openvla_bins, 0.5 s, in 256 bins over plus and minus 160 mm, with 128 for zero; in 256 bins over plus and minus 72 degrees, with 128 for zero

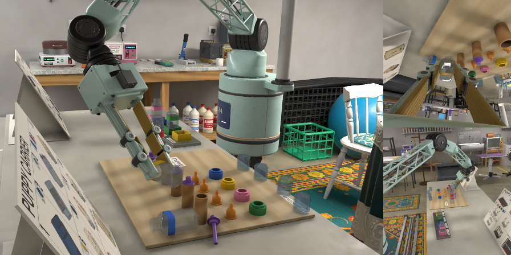R -75 79 878, 50 83 -24, 64 -18 75, 38. Base. Camera 418, 3 -96 -26

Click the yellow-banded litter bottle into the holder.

157 79 187 147 131 151 39 128 128 128
